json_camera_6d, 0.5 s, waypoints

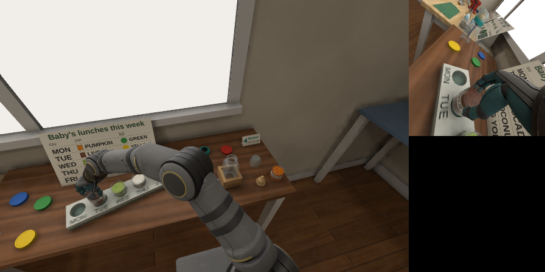R -408 210 666, 0 73 68, -98 -12 13, 44, tips 12 10 105, 20 67 106, 5 68 106. Base. Camera 698, 0 -73 -69
{"arm": {"position": [-0.408, 0.210, 0.666], "rotation": [-0.175, 0.673, -0.719, -0.985, -0.121, 0.126], "gripper": 0.044, "thumb": [0.012, 0.010, 0.105], "index": [0.020, 0.067, 0.106], "middle": [0.005, 0.068, 0.106]}, "base": [0.000, 0.000, 0.000]}

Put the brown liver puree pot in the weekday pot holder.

{"arm": {"position": [-0.407, 0.210, 0.671], "rotation": [-0.175, 0.673, -0.719, -0.985, -0.121, 0.126], "gripper": 0.029, "thumb": [0.014, 0.032, 0.100], "index": [0.019, 0.056, 0.104], "middle": [0.005, 0.056, 0.103]}, "base": [0.000, 0.000, 0.000]}
